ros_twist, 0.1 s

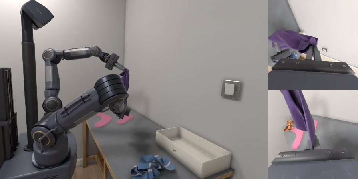R 484 31 934, 47 81 -34, 79 -56 -25, 4. L 503 80 1215, 75 -44 -50, 43 -25 87, 5. Base. Camera 94 -906 1231, 44 89 -14, 90 -44 4

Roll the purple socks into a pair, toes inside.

right_twist: {linear: {x: 0.000, y: 0.000, z: 0.000}, angular: {x: 0.00, y: 0.00, z: 0.00}}
right_gripper: {position: 0.000}
left_twist: {linear: {x: 0.128, y: -0.045, z: -0.051}, angular: {x: 0.14, y: 0.26, z: -0.01}}
left_gripper: {position: 0.000}
cmd_vel: {linear: {x: 0.000, y: 0.000}, angular: {z: 0.00}}
